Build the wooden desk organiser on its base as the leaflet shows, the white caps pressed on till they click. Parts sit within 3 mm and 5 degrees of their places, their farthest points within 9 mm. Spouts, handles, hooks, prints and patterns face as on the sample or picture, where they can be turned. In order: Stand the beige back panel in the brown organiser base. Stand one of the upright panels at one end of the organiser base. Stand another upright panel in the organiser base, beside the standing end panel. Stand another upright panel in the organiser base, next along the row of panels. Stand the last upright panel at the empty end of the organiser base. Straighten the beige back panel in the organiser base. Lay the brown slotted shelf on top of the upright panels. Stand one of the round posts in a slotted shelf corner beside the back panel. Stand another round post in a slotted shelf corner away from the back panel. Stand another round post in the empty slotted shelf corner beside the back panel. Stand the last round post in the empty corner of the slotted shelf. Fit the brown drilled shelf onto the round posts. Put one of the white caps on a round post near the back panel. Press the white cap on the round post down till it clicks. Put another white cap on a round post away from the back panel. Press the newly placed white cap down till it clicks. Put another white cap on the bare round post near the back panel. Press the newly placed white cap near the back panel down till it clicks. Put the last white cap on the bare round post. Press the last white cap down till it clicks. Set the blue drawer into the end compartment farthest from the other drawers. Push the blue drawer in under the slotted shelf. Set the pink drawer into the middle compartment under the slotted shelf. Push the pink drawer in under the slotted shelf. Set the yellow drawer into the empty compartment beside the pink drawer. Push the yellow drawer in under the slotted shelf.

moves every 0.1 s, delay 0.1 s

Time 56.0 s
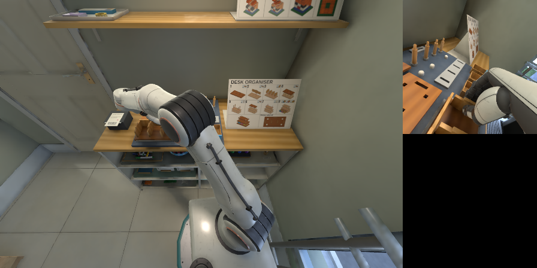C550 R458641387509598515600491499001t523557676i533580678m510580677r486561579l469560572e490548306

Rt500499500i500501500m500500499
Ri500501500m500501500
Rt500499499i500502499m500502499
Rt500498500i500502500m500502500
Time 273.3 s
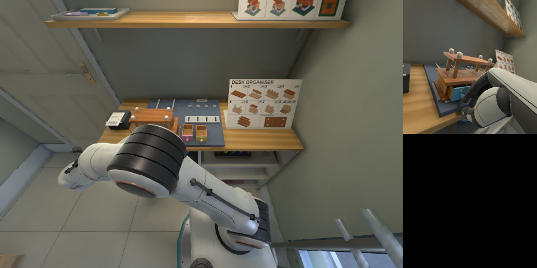C550 R413646357500585553571463560009t521551676i534582678m509581678r486558593l470555585e477548280

R501499513
R501499506
hold
Ri500503501
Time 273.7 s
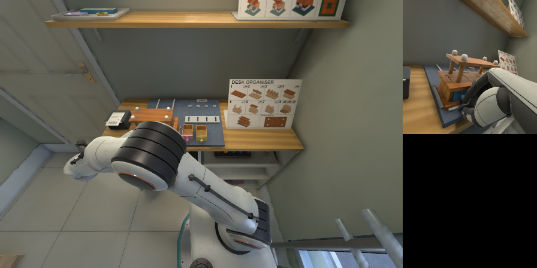C550 R413646364500585553571463560007t521551676i533579677m509581678r486557594l469555585e476548282

Ri500504501
R501500501
R501500503i501505501
R501500505
Ri502507502
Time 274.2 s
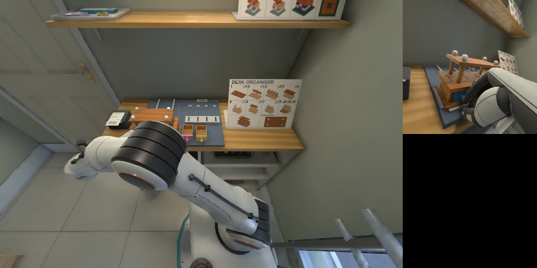C550 R413646364500585553571463560007t521551676i533578676m509581678r486557594l469555585e476549283

Ri502509503
Ri502510503
Ri502511504
Ri503511504
R503501503i503512504
R505501503i503513504
Ri503514504
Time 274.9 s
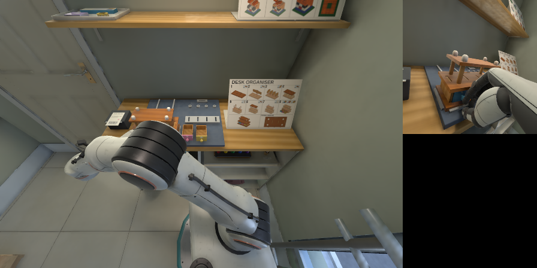C550 R413646365499585553571463560006t521552676i533577677m509581678r486557594l469555585e476549283

Ri503515504
Ri503516504
Ri503517504
Ri503518504
R502500503i503519504
R500500503i503519505
R499501504i503520505
R500502504
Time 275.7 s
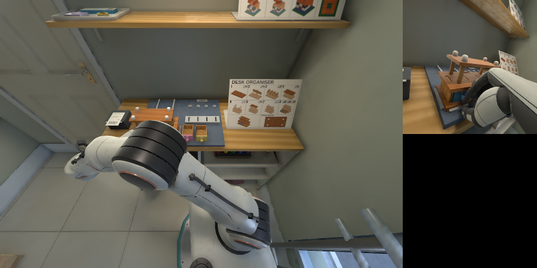C550 R413646364499585553571463560007t521552676i533579677m509581678r486557594l469555585e476548283

R501502504
Ri504518504
Ri504518504
hold
Ri505518504
R501501507
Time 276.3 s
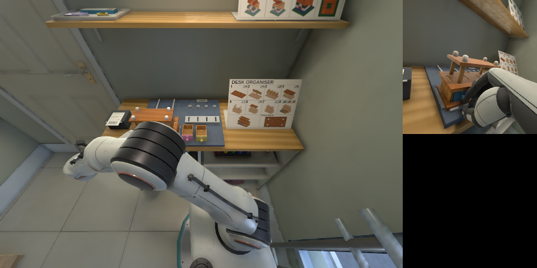C550 R412646364500585553571463560008t521552676i533581678m509581678r486557594l469555585e476549283

R501501508i505519504
R502501506i503515503
Ri503515503
Ri503514503
hold
R503501504t500496500i503517502m500504500
R504499499499500500500t500494500i502520502m500506500
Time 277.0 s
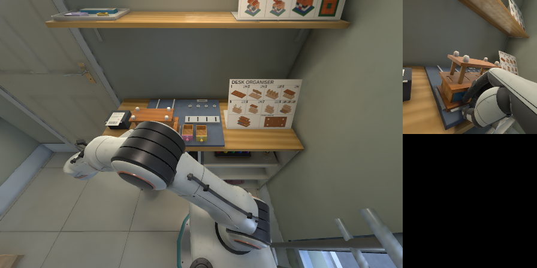C550 R412646365500585553571463560010t521551676i534583679m509582678r486557594l469555585e476549283

R508497493499499500500i502521502
R521493492497496500500
R536492493494493499500
R547489493493490498500i500502500
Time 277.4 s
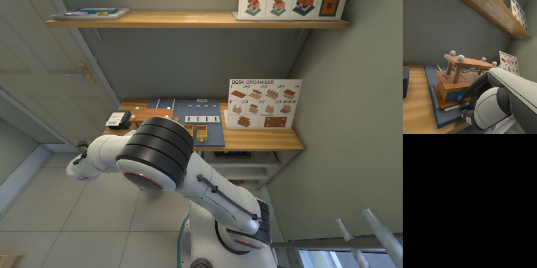C550 R418644362498586551568464564026t521546676i535600680m509587678r486557594l469555585e480545281

R554488493492489498500i500497500
R554488492492489498500i499491499
R553488493493489497500i498488498
R552489494493488496500i498490498
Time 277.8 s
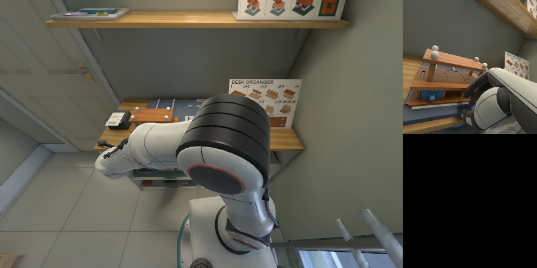C550 R440640358492591540554470579024t521545676i535595680m509587678r486557594l469555585e505531276

R552489497492487495500i499494499
R550488503492487494500
R545489514491485493500
R540490524491483492500
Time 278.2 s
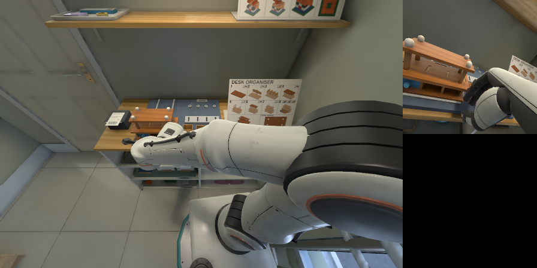C550 R461636357491596527534478591020t521545676i534587678m509587678r486557594l469555585e533526266

R534490530491482492500
R526492533493483492500
R519496529495487493500
R512502519498492495500
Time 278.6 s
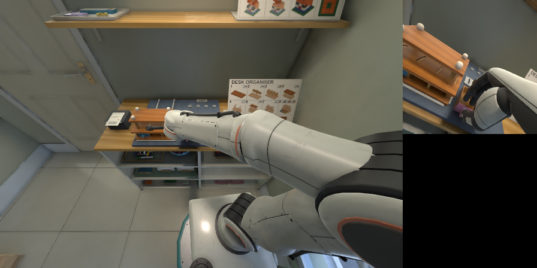C550 R475633369497599512506488599020t521545676i534587678m509587678r486557594l469555585e540527257

R506504509
R502502503501499499500
hold
R500500500500501500500
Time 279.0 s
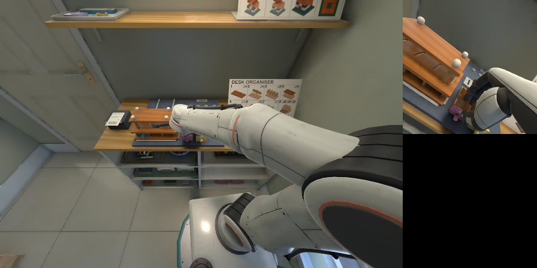C550 R478634373500599511499489599020t521545676i534587678m509587678r486557594l469555585e538527259

hold
hold
R500504500
R500509500
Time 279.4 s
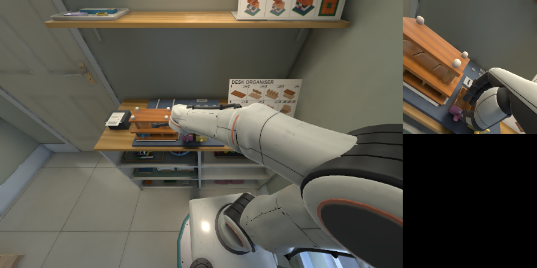C550 R478634373500599510500490599020t521545676i534587678m509587678r486557594l469555585e537527259

R500514500500501500500
R500516500
R500515500
R500511500
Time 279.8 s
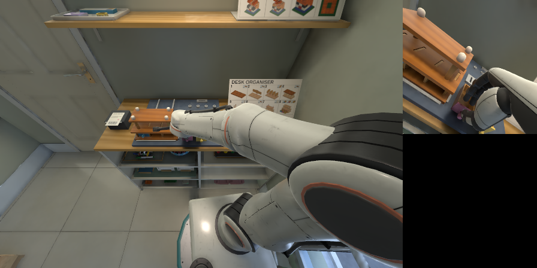C550 R477641373500599510501490599020t521545676i534587678m509587678r486557594l469555585e535526262

R501505499
hold
hold
Rt500501500i500497500m500497500
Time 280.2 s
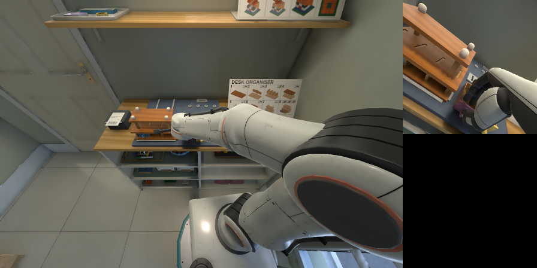C550 R477643373500599510501490599020t521545676i534587678m509587678r486557594l469555585e534526264

Rt500503500i500495500m500495500
Ri500495500m500495500
Rt500504500i500495500m500495500
Rt500503500i500495500m500495500
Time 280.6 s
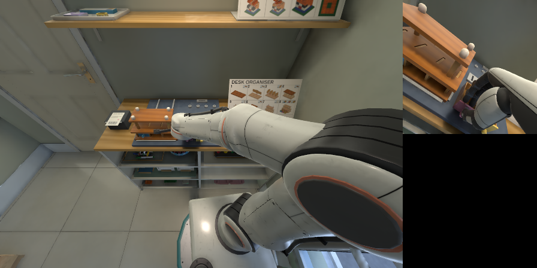C550 R477643373500599510501490599013t521548676i534582678m509582678r486557594l469555585e534526264

Rt500504500i500494500m500495500
Rt500504500i500494500m500495500
Rt500499500i500497499m500498499
Rt500504499i499497499m500498499r500500499l501500499
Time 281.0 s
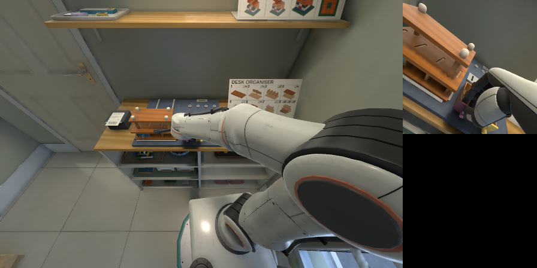C550 R477643373500599510501490599003t521552677i534576679m509577678r486557594l469555585e534526264

Rt501509497i499497498m500497498r500500496l501500496
Rt501513496i499496498m500495497
Rr500500496l501501496
Rt501510497i499495498m499494497r500500496l501501496
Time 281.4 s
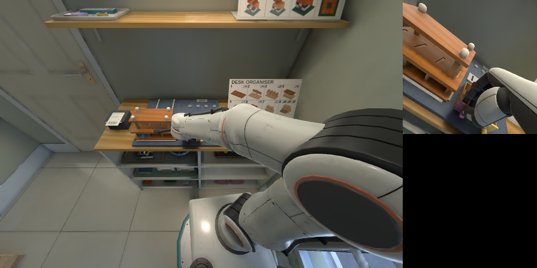C550 R477643373500599510501490599001t521554676i534575678m509576677r486557590l470556581e534526264

Rm499495498r500500496
Rr500501496l500501497
R500498500r500501496l500501497
R500493498
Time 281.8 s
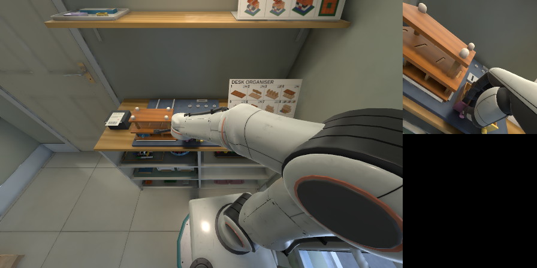C550 R477643373500599510501490599001t521553676i534575677m509576677r486557585l470557577e534526264

R501487494r499501496l500501497
R500483483500502500500
R499484472500505500500
R496491459500509500500r500502499l500501499
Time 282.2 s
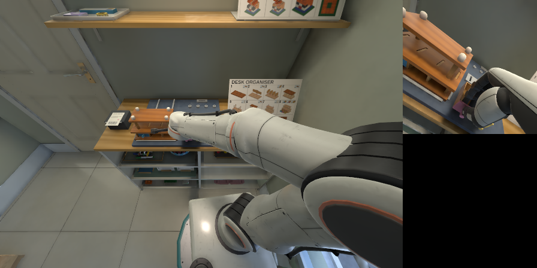C550 R477637368500599511504489599001t521554676i534575677m509576677r486558581l469558573e538527260

R492499451500512500500
R482503455499510500500
R472503465498505500500i499495499r499502499
R461503479498499499500
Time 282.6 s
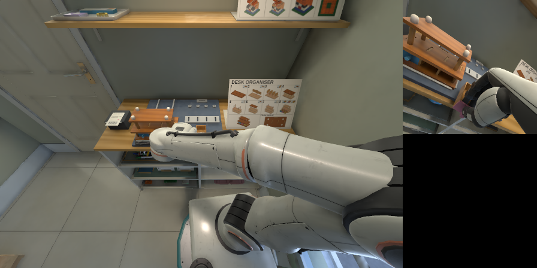C550 R471636349501599512518488598001t521554676i534575677m509576677r486560580l469559573e545528257

R452501491498494499500
R449501498498491500500
R449500501499490501500
R450500503499491501500
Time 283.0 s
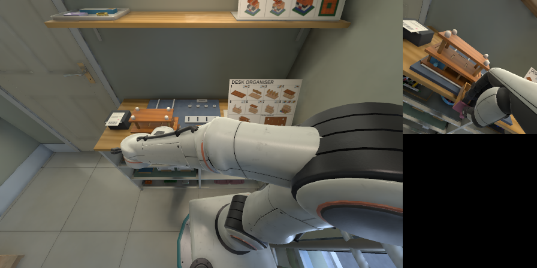C550 R451637345502599511509489599001t521553676i534575678m509576677r485561580l469559573e535526265

R454501505499493501500
R466502505500496501500
R479502504
R491500502500499502500
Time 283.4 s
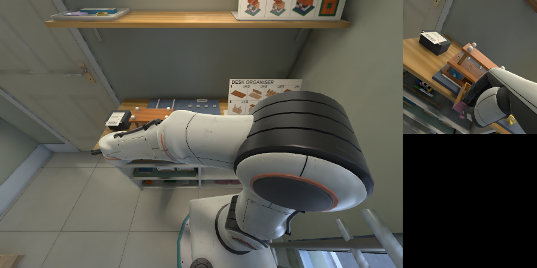C550 R433638347501599511501489599001t521553676i534575678m509576677r485561580l469559573e521527271

R498499501
hold
hold
R498501501502504501500
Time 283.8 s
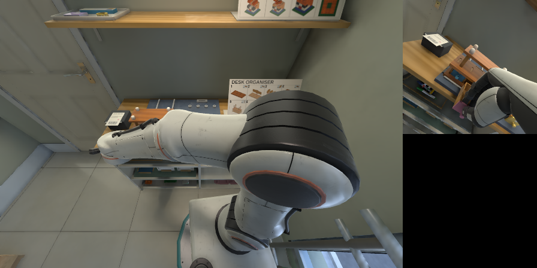C550 R432638348500599510501490599001t521553676i534575678m509576677r485561580l469559573e520527272

R496501502503509502500
R497501507502508502500
R499500511501504501500
R500500514
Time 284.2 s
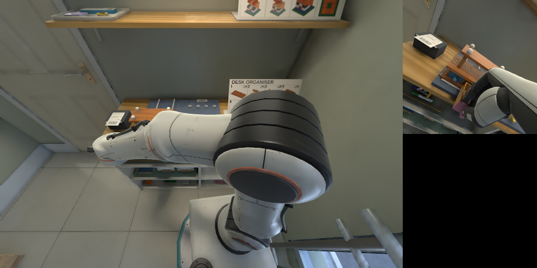C550 R430639350499599513511487599001t521553676i534575678m509576677r485561580l469559573e516528273

R500499513
R499499508
R498499503
R500499502500498500500
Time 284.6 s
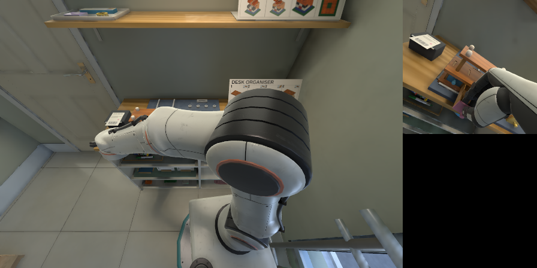C550 R429639355499599513511487599001t521553676i534575678m509576677r485561580l469559573e514529275

R502499504500497500500
R504500506500496500500
R505500508501496500500
R505500508501497501500
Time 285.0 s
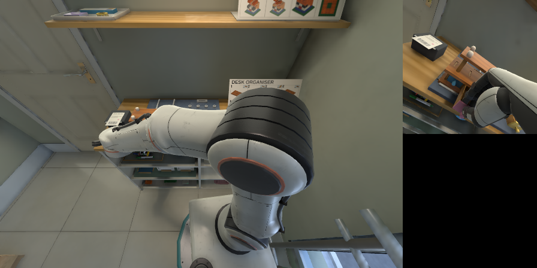C550 R430639357499599513506487599001t521553676i534575678m508575677r485561580l469559573e514529275

R504500507500498501500
R503500505500499500500
hold
hold
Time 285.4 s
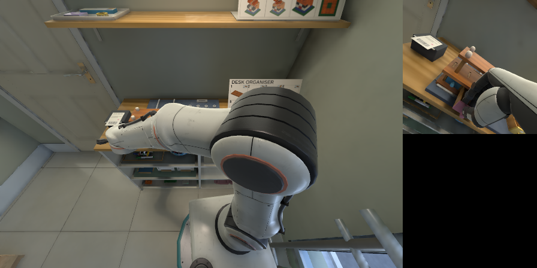C550 R431639360498599513503487599001t521553676i534575678m508575677r485561580l469559573e515528275

hold
hold
R501499500t500508498i499496499m500496499
R501499501t500503499i500499499m500499499
R502499502503500500500t500499500i500501500m500501500
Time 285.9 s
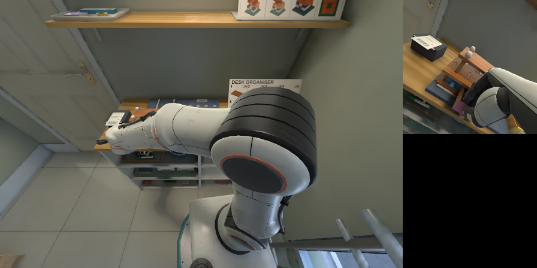C550 R431639360498599513504487599001t521553676i534575678m509576678r485561580l469559573e515528275

R502498503508499499500t500499500i500502500
R501497504514499499500t500498500i500502500m500502500
R501497505518499499500
R501498504515499499500
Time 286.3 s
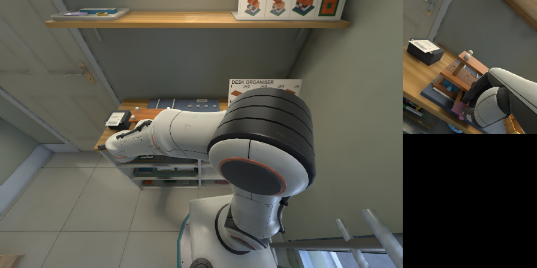C550 R432638362499596528502472596005t521551676i534577678m509578678r485561580l469559573e515529275

R501497503511500500500i500501500m500501500r500500501l500500501
R501493499506502501500
R501491494501505503500
R501494487500511506500i500504500m500502500r500499502l500499502
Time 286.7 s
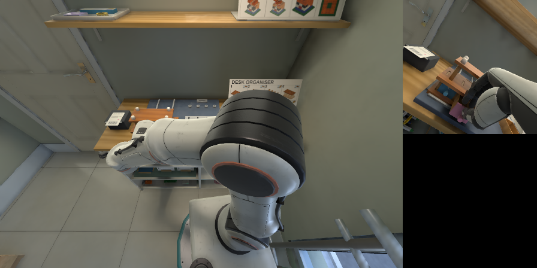C550 R432636363500591541504459591007t521550676i534578678m509579678r486561581l468559573e512529275

R501500480501517509500t500501500i500503500r500497508l501497506
R501505475502522511500m500502500l501498504
R501508473503525513500r500499504l502497505
R500516478504526513500r500500503l502498504
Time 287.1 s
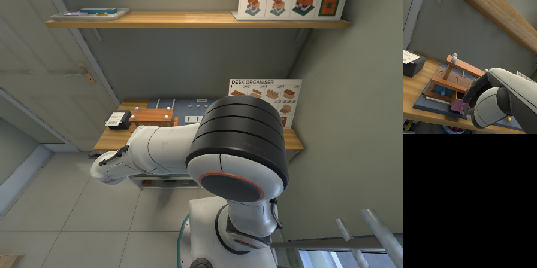C550 R432636354497590543534460585008t521551676i534581678m509581678r486558588l469557578e508530274

R500523486505526512500r500500503l501498504
R500524494505522509500r500500503l500500503
R500520501504517507500r500500503
R500510512502509504500l501501502
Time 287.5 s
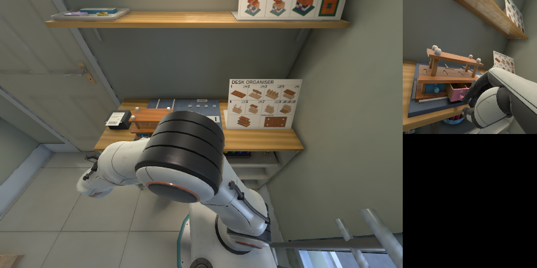C550 R431645350499585552567462563008t521551676i534581678m509581678r486558591l469555583e492537275

R501503522r500499502
R502500527
R501499526
R501499520
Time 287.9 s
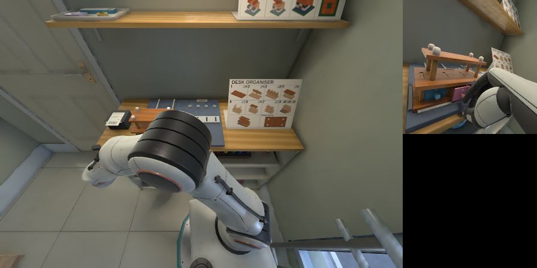C550 R431647359500585553572463559008t521551676i534581678m509581678r486557594l470555585e487540279

R501499513
R500499506
Rt500500501i500503501
R501500500
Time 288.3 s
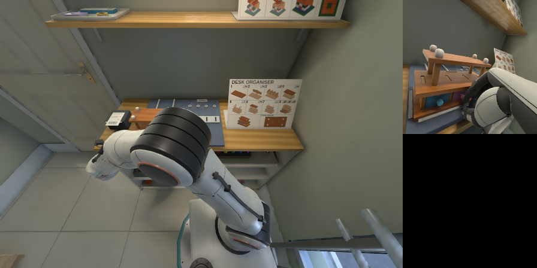C550 R431647364500585553571463560008t521551676i534581678m509581678r486557594l470556585e487540281

hold
hold
hold
R502497494t500495500i500505500m500505500
R506494488499499500500i500506500m500506501
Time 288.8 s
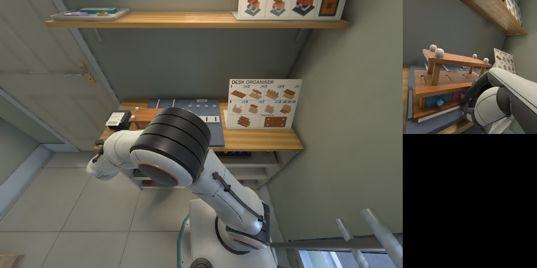C550 R431647364500585553571463560009t521551677i533581678m509581678r486557594l470556585e487540281

R518491487498496499500t500495500
R531488490496493499500m500502500
R541486492494491499500
R546484493493490498500
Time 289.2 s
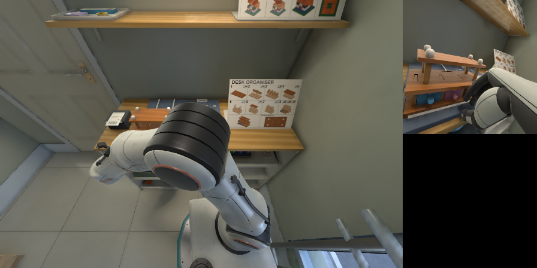C550 R438643359497587550567465565020t521546677i533587678m509587678r486557594l470556585e497535278

R548485495493489498500
R547486498493488497500
R547487501492487496500
R546489508492486495500
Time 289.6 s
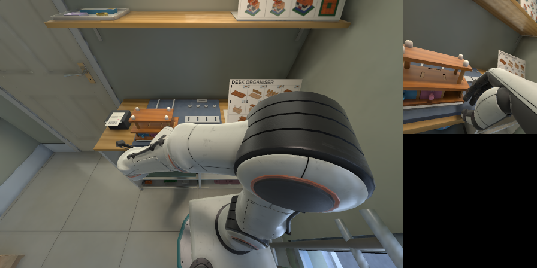C550 R458638356492592539553471579020t521546677i533587678m509587678r486557594l470556585e525527270

R546491515491484494500
R543492519491484494500
R541493521492485493500
R538494521494485493500
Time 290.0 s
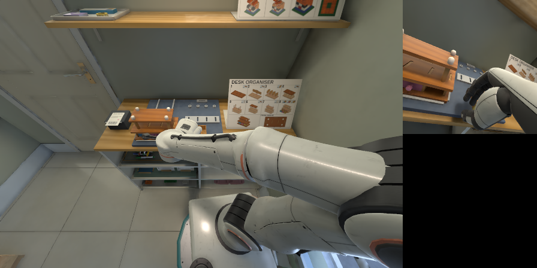C550 R477634361491597524530480593020t521546677i533587678m509587678r486557594l470556585e546528255

R534495520495486493500
R529496517496488494500
R524497515497490495500
R518502511498493496500
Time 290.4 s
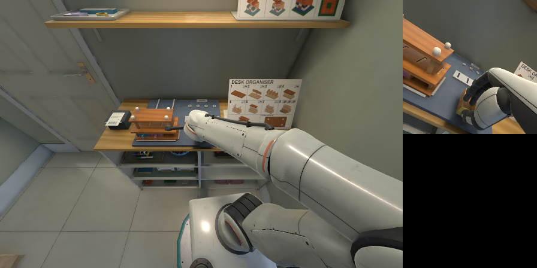C550 R493633369496599513507488599020t521546677i533587678m509587678r486557594l470556585e544529246

R511505506499497497500
R506504503
hold
R501499500501500500500
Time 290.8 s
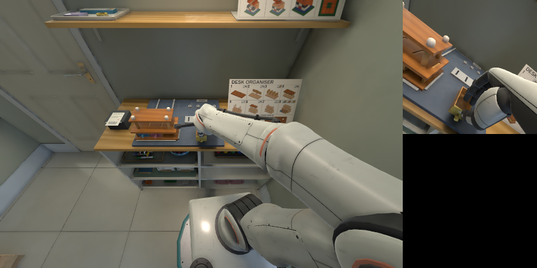C550 R498634372500600510499490600020t521546677i533587678m509587678r486557594l470556585e541529247

hold
hold
R500509499
R500517499500499500500
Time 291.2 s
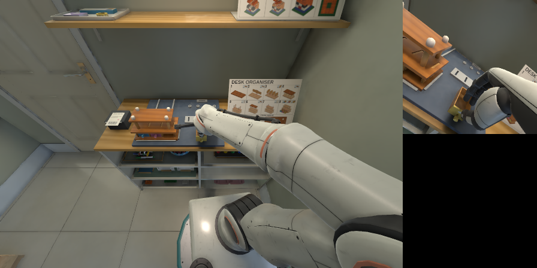C550 R498634372500599511499489599020t521546677i533587678m509587678r486557594l470556585e541529247

R500519499
R500517499
R500510500
hold
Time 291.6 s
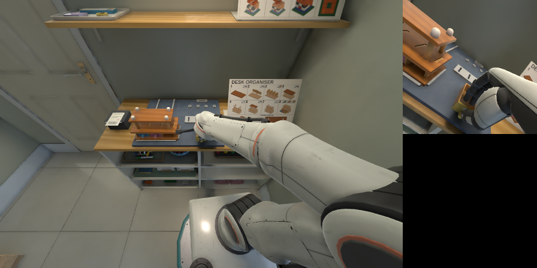C550 R498642371500599511498489599020t521546677i533587678m509587678r486557594l470556585e539528251

hold
Rt500504500i500497500m500497500
Rt500507500i500495500m500495500
Ri500495500
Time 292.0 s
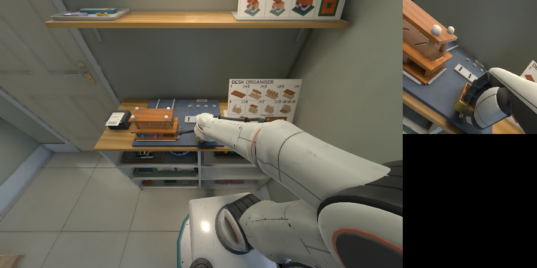C550 R498642371500599511498489599017t521548677i533586678m509586678r486557594l470556585e539528251

Rt500506500i500495500m500495500
Rt500505500i500495500m500495500
Rt500505500i500494500m500495500
Rt500506500i500494500m500495500
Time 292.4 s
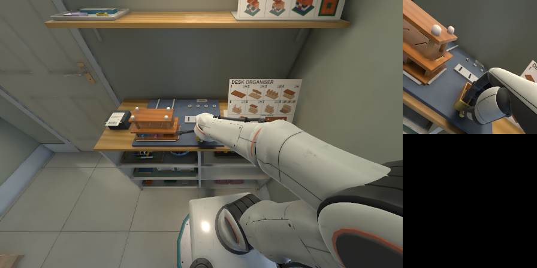C550 R498642371500599511498489599003t521555677i534579678m509579678r486557594l470556585e539528251

Rt500503498i500498499m500499499
Rt501508497i499497498m500498498r500501498l500500498
Rt501513495i498495497m500496497r500500496l501500496
Rt502514496m500494498r500500496
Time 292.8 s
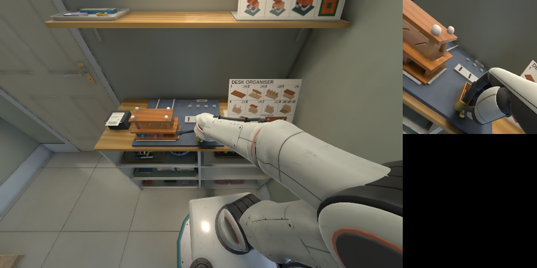C550 R498642371500599511498489599001t521556677i534578678m509579678r486557593l470556584e539528251

Ri499494498m499494498r500500496l501501496
Rt502512496r500500496l501501496
Rm499494497r500501496
Rr500501496l500501497
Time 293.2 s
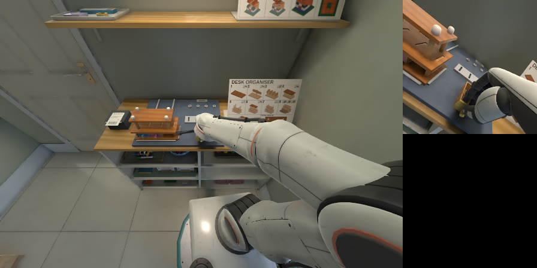C550 R498642371500599511498489599000t521557677i534578678m508578678r486557587l470557578e539528251

R500498499r500501496l500501497
R501493497
R500486493r499501496l500501497
R493480483
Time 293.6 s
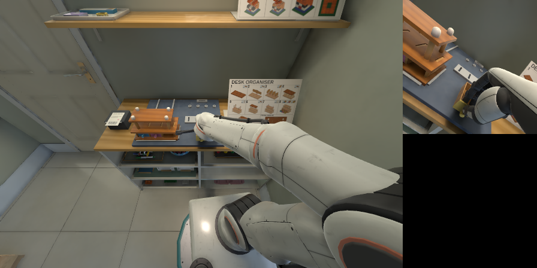C550 R498640370500599511499489599000t521556677i534578678m508578678r486558583l470558575e539528250

R483478474
R470480468r500502499l500501499
R459484465499501500500
R454487465
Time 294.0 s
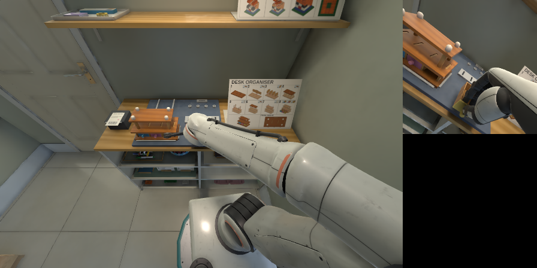C550 R488632359500599512499488599000t521556677i534578678m508578678r486559580l469559573e549531242

R451490467r499502499
R451500474498500500500
R451511483
R454520494
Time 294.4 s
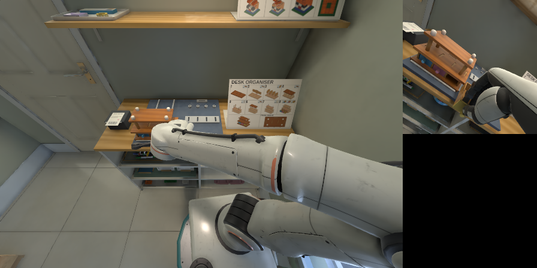C550 R467629347500599512501488599000t521556677i534578678m508578678r485561579l469560572e553530252

R459524503499500501500
R468518506
R478508505
R489501502
